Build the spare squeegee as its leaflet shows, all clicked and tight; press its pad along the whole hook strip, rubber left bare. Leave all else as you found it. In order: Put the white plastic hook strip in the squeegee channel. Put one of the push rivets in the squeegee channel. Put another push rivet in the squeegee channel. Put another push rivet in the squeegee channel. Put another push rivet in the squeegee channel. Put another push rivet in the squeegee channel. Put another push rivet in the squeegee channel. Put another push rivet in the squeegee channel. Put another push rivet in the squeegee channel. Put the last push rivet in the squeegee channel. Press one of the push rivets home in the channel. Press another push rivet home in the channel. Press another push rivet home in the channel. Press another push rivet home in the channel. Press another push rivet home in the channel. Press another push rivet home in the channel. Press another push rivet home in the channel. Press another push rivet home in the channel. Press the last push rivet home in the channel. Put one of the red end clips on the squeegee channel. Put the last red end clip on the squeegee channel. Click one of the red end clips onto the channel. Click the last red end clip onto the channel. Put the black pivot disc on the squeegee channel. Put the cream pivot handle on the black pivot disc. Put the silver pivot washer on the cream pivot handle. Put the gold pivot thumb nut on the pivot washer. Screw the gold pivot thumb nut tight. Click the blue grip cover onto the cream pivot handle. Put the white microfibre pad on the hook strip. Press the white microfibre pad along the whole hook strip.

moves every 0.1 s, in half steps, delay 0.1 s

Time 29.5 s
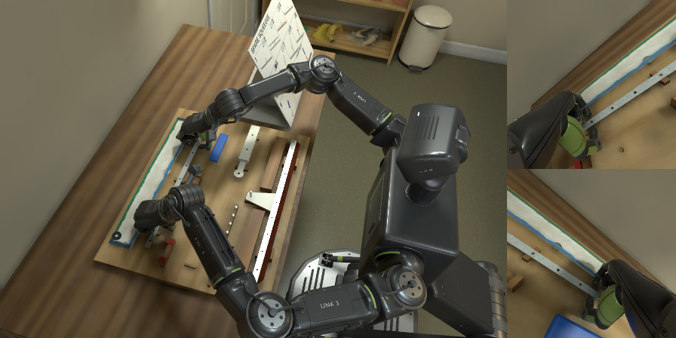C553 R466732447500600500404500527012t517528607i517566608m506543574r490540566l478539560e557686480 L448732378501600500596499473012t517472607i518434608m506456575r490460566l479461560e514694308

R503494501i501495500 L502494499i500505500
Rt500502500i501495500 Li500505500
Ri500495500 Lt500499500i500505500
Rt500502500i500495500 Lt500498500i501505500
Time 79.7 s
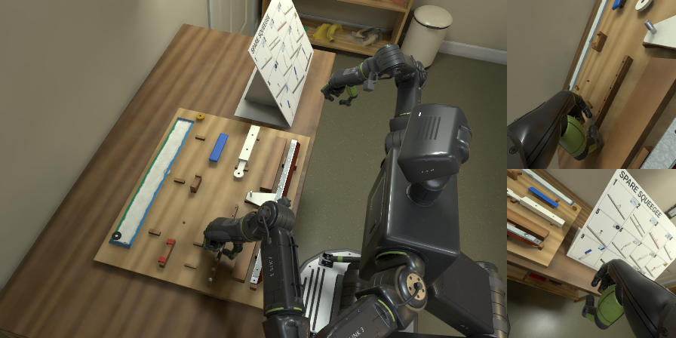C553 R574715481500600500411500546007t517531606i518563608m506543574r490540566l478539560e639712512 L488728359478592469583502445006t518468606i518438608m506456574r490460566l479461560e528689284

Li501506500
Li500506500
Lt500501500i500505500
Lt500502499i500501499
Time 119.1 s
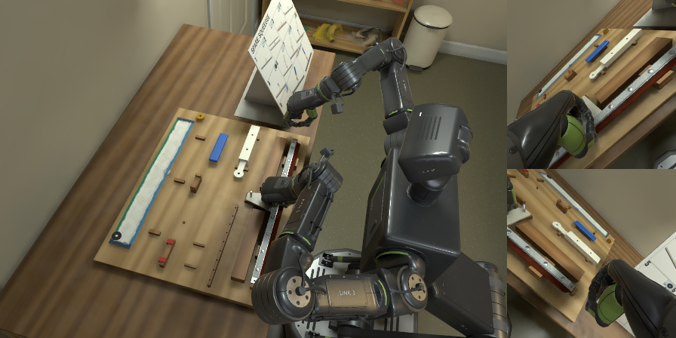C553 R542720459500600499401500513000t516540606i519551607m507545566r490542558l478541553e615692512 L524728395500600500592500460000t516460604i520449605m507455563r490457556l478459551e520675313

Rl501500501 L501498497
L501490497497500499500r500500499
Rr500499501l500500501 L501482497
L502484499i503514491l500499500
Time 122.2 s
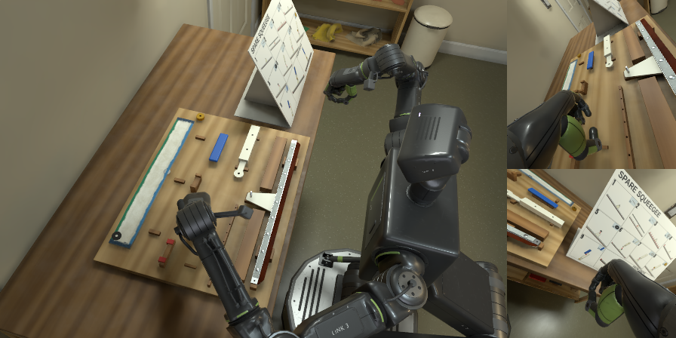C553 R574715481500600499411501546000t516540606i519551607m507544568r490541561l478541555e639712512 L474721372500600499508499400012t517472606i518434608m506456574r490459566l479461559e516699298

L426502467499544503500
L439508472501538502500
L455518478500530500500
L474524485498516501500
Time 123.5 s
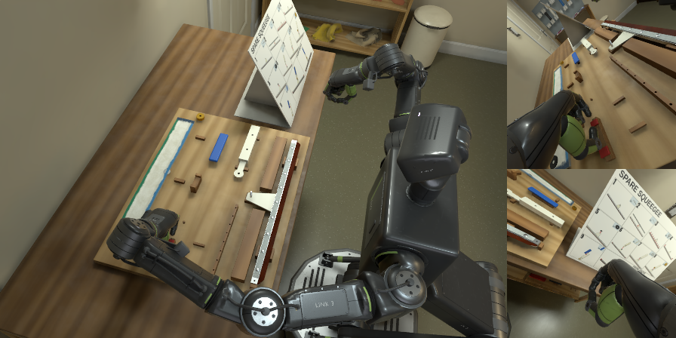C553 R574715481500600499411501546000t516540605i519551607m507544568r490541561l478541555e639712512 L457727365500600499473499404008t517470606i518437608m506456574r490459566l479461559e511700314

L500504500500498500500t500498500i501505500
Li501505500
L501500497t500498500i501505500
Lt500497500i500505500
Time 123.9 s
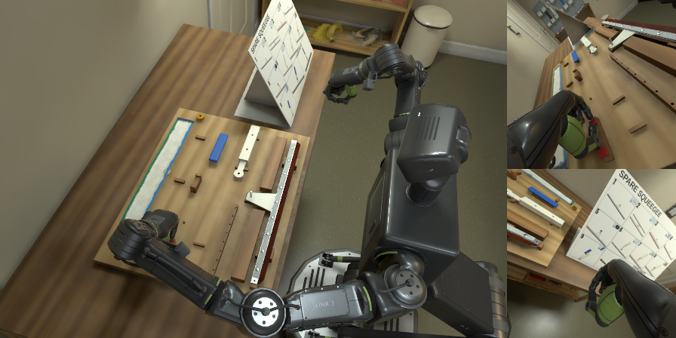C553 R574715481500600499411501546000t516540605i519551607m507544568r490541561l478541555e639712512 L457729365500600499474499403001t517466606i519443608m506456574r490459566l479461559e511700313

Lt500497500i500501500
Lt500500499i500502498
Lt501497498i501505497m500500497r500500497l500500498
L501492497i501505497l501500497
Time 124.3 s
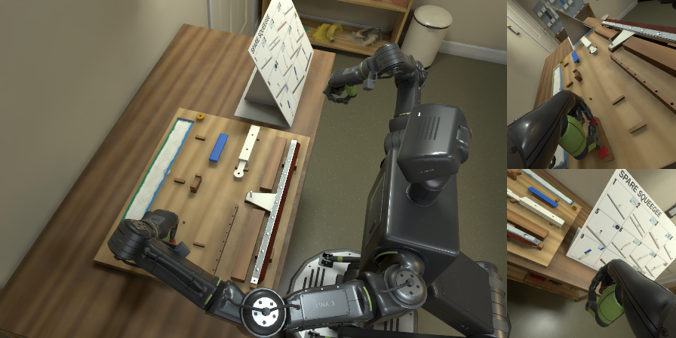C553 R574715481500600499411501546000t516540605i519551607m507544568r490541561l478541555e639712512 L457728365500600499474499403001t517466606i518443608m506456573r490459565l478461559e511700313

L501480497m500500497r500500497
L503464501t500496498m500500497r500500497l501499498
L510454509m500500497l500500498
L533464534m500500497r500500497l500500498
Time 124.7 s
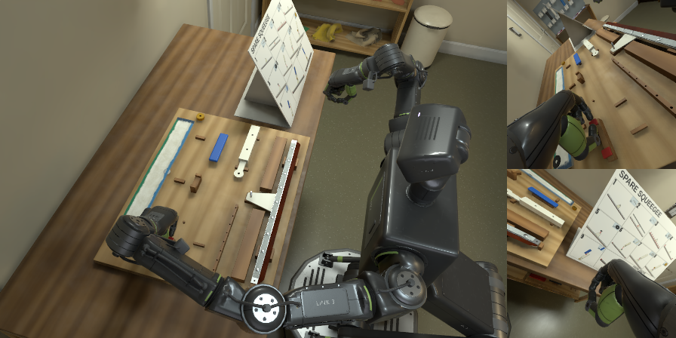C553 R574715481500600499411501546000t516540605i519551607m507544568r490541561l478541555e639712512 L458722366500600499474499404001t518467607i519444608m506456569r490459561l479460556e511697315

L555480559497500499500
L569492572m500500497r500499498l500499498e501500487
L573496579e501498493
L575498578499500498500e498498505
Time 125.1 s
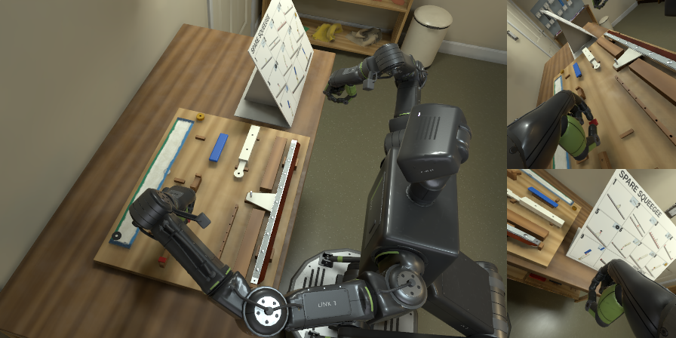C553 R574715481500600499411501546000t516540605i519551607m507544568r490541561l478541555e639712512 L471720381500600497474497404001t517467607i519444608m506456566r490459559l479459553e512697313

L575498578m500499499r500499498l500499499e496498515
L573498579e497494519
L573498579499502498500e499490527
L574498577
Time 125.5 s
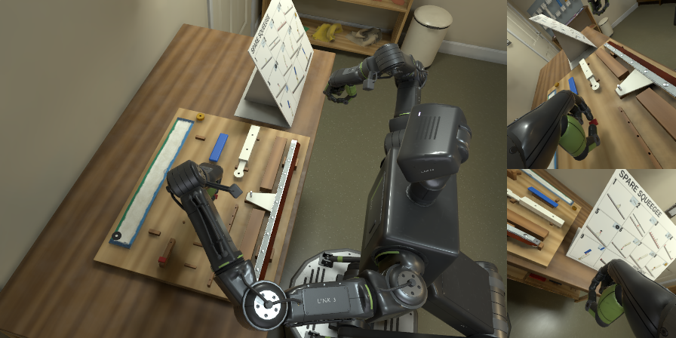C553 R574715481500600499411501546000t516540605i519551607m507544568r490541561l478541555e639712512 L487720398501600496473496404002t517467607i519444608m506455565r490458557l478458552e511695317

L573498579499500498500
L573498579
L572498577
L574498577499500498500e505480555
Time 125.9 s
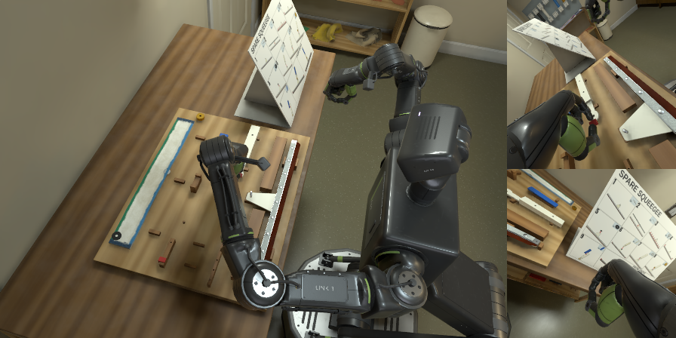C553 R574715481500600499411501546000t516540605i519551607m507544568r490541561l478541555e639712512 L503720416502600495473495404002t517467607i519444608m506455565r490458557l478458552e511694328

L574496577e508476562
L574496577e509482568
L572498577499500498500e512486571
L572498577e518482575
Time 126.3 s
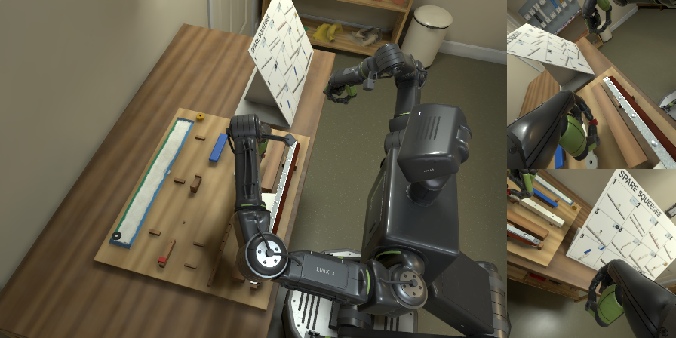C553 R574715481500600499411501546000t516540605i519551607m507544568r490541561l478541555e639712512 L516719431503600493473494404002t517467607i519444608m506455565r490458557l478458552e512690338

L570500574e522482573
L561502563500500500500e521488563
L552506547e518492551
L542514530e512498532
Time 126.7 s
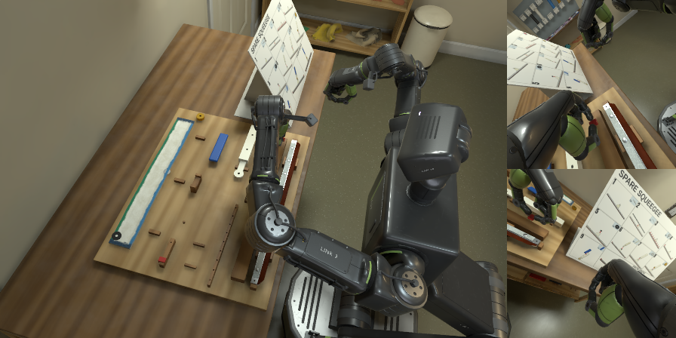C553 R574715481500600499411501546000t516540605i519551607m507544568r490541561l478541555e639712512 L530720446503600492473493404002t517467607i519444608m506455565r490458557l478458552e516687353

L533520516e508494518
L528522509e509486509
L524518505t500495497i500503499e508486507
L514510502
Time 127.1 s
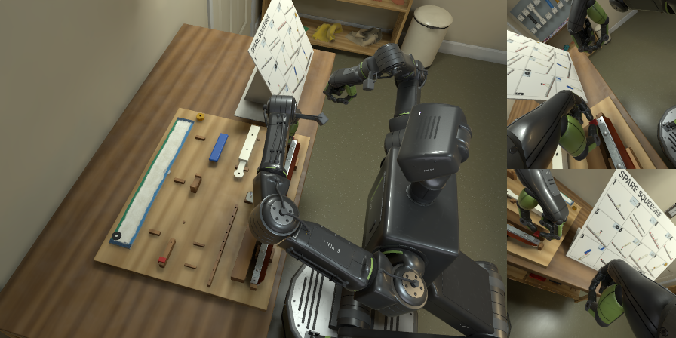C553 R574715481500600499411501546000t516540605i519551607m507544568r490541561l478541555e639712512 L538724450503600492473494404002t517467607i519444608m506455565r490458557l478458552e519685357

hold
hold
hold
hold
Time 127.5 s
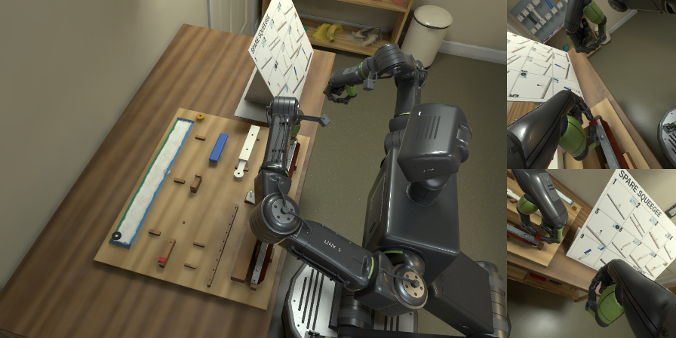C553 R574715481500600499411501546000t516540605i519551607m507544568r490541561l478541555e639712512 L539725451503600493473494404001t517466606i518443609m506455565r490458557l478458552e519684357

L501502497500502500500
L502506499500504500500
L502504499500504500500
hold
hold
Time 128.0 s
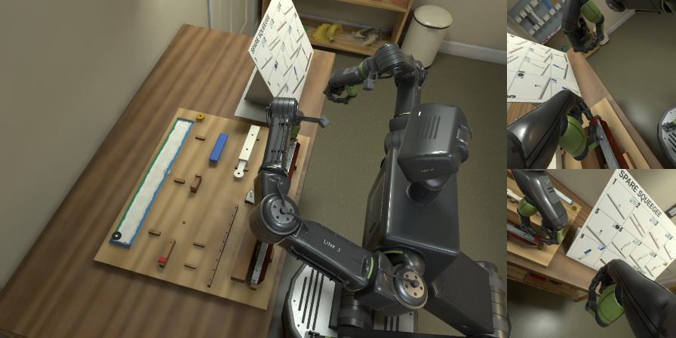C553 R574715481500600499411501546000t516540605i519551607m507544568r490541561l478541555e639712512 L539726451503600492471494405001t517466606i518443609m506455565r490458557l478458552e519685358

L499500498
Ri501499500 Li501505498
L499500498
Rt501501499 L499502498
Ri500499499
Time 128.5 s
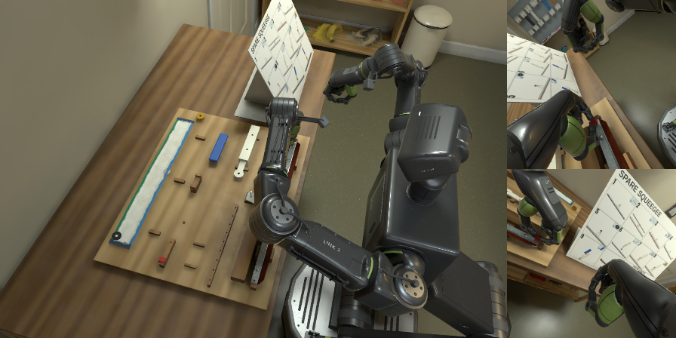C553 R574715481500600499411501546000t516540605i520551607m507544568r490541561l478541555e639712512 L539726451503600492471494405001t517466606i518443609m506455565r490458557l478458552e519685358

L501502497
L501502497
L499504498
hold
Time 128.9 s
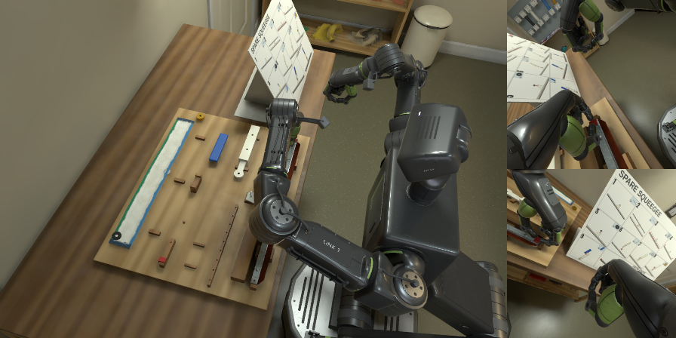C553 R574715481500600499411501546000t517540605i520551607m507544568r490541561l478541555e639712512 L539727451503600493471494405001t517466606i519443609m506455565r490458557l478458552e518686358

hold
Rt501502500 Lt500497499i500504498
Lt500499499i500501499
Lt500501500i500499500
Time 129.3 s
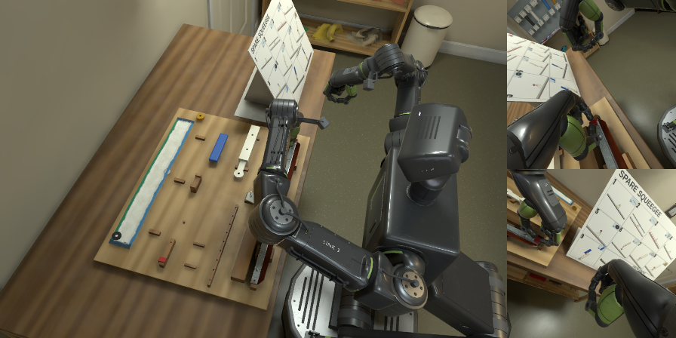C553 R574715481500600499411501546000t517540605i520551607m507544568r490541561l478541555e639712512 L539728451503600493471494405001t517466606i518444609m506455565r490458557l478458552e518686358

Lt500504501i500497500
Lt500506501i500494500
Lt500505500i499491499m500501504r500501504l500501502
Lm500501507l501502505
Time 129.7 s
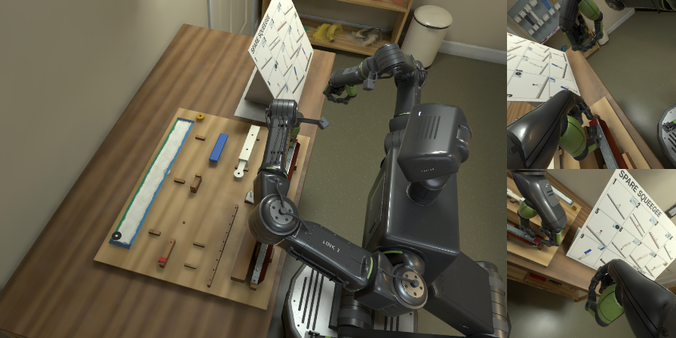C553 R574715481500600499411501546000t517540606i520552607m507544568r490541561l478541555e639712512 L539728451503600492471494405007t517470607i518440609m506455565r490458557l478458552e518686358

Li499497499m500501507
L501494497m500500505r500502503l500500503
L498480496m500500503r500502503l500500502
L495466494r500501503l500500502
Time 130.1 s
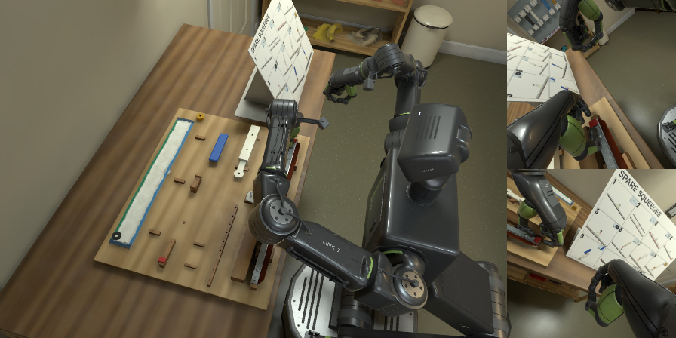C553 R574715481500600499411501546000t517540606i520552607m507544568r490541561l478541555e639712512 L539727451503600492471494405012t517472606i517434608m506456573r490460562l478460557e519685358

L480466474
L462474454r500500502
L444484433r500499502l500501501e481498438
L433494423503500501500
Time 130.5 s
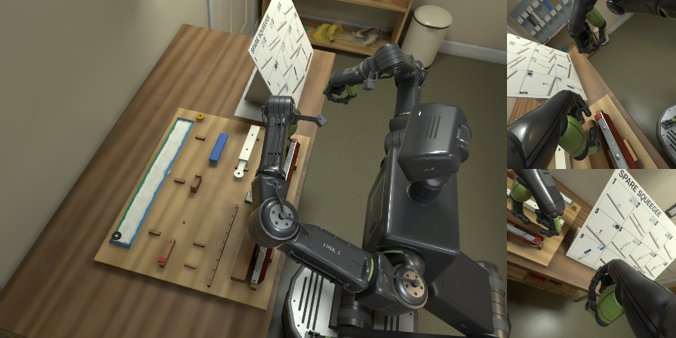C553 R574715481500600499411501546000t517540606i520552607m507544568r490541561l478541555e639712512 L535721446503600493471494405012t517472606i517434608m506457574r490461565l479460559e517685353

L429498420
L431500419
L431498419500500500500e489516431
L431500419e493516431
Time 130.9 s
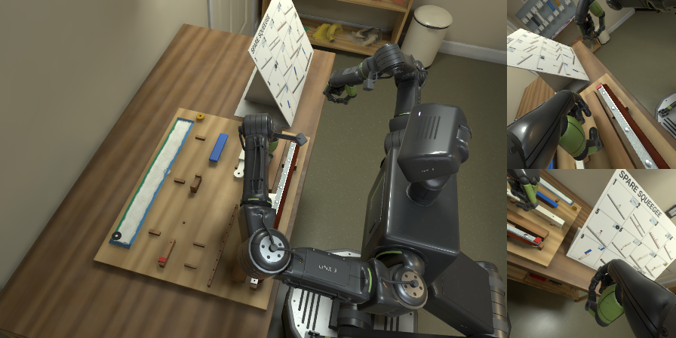C553 R574715481500600499411501546000t517540606i520552607m507544568r490541561l478541555e639712512 L520721429502600494471495404012t517472606i517434608m506457574r490460566l478461560e513688337

L428498418501498502500e496516436
L428498418e499518439
L431500419e501516445
L431500419500500500500e504514450
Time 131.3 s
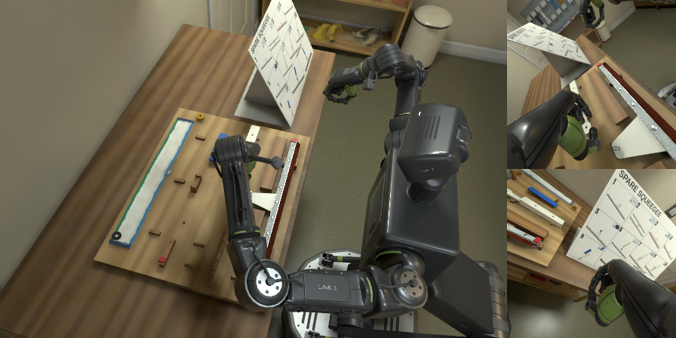C553 R574715481500600499411501546000t517540606i520552607m507544568r490541561l478541555e639712512 L505721412502600495472496404012t517472606i517434608m506457574r490460566l478461560e512691322

L429498420503500501500e504514455
L429498420e503514463
L431498419501500502500e505512467
L431500419e506508473
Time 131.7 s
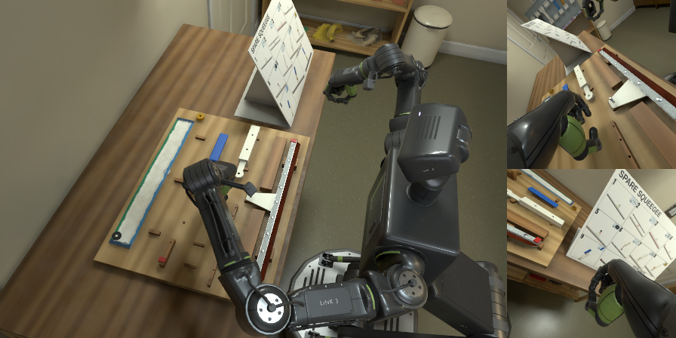C553 R574715481500600499411501546000t517540606i520552607m507544568r490541561l478541555e639712512 L490721395502600497472497404012t517472606i517434608m506457574r490460566l478461560e512695312

L431500419501500502500e505506478
L430500417e504502485
Rt501501499 L430500417
L429498420501498502500
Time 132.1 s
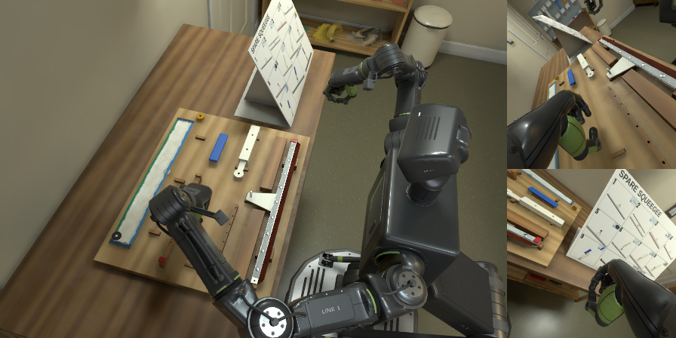C553 R574715481500600499411501546000t517540606i520552607m507544568r490541561l478541555e639712512 L475721377501600498472498404012t517472606i517434608m506457574r490460566l478461560e513696307

L430500422
L433502423501500502500
L444506433
L457514449500500500500
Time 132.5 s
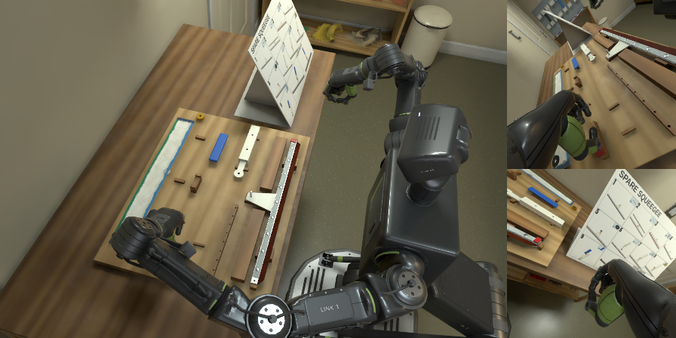C553 R574715481500600499411501546000t517540605i520552607m507544568r490541561l478541555e639712512 L460721360500600499473499404012t517472606i517434608m506457574r490460566l478461560e513696310

L477522473
L491526491
L499518498
hold
